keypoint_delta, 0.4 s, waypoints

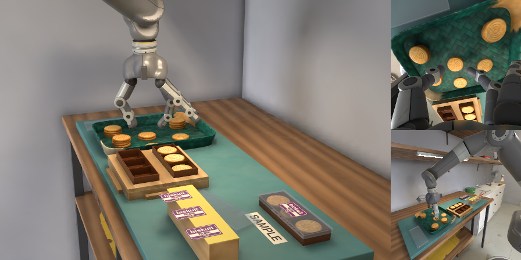R -124 395 1226, 0 100 0, 100 0 4, 51, tips 0 -38 176, 30 122 159, 0 36 178, -30 125 157. Base. Camera 467, 0 33 95, 100 0 0

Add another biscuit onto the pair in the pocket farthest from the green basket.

R501525500493500499502501499t500499500i500504496m500499500r500500500
